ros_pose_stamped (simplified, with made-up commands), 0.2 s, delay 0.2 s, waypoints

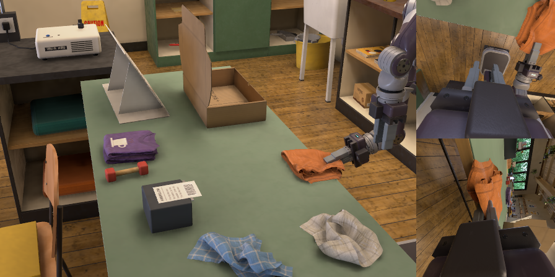R 474 9 8, 95 1 -32, 32 1 95, 9. L 434 203 177, -2 0 -100, 1 -100 0, 29. Base. Camera 1187 1233 815, -22 -86 -47, -97 26 -1
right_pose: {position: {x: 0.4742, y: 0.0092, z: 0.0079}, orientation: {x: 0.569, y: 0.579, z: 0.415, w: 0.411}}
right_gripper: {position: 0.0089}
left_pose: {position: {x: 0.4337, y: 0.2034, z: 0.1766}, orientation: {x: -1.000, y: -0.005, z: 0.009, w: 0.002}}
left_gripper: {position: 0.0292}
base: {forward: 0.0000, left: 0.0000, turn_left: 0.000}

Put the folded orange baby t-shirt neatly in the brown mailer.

right_pose: {position: {x: 0.4776, y: 0.0078, z: 0.0204}, orientation: {x: 0.571, y: 0.580, z: 0.411, w: 0.409}}
right_gripper: {position: 0.0052}
left_pose: {position: {x: 0.4339, y: 0.2035, z: 0.1766}, orientation: {x: -1.000, y: -0.008, z: 0.011, w: 0.004}}
base: {forward: -0.0006, left: 0.0000, turn_left: 0.000}
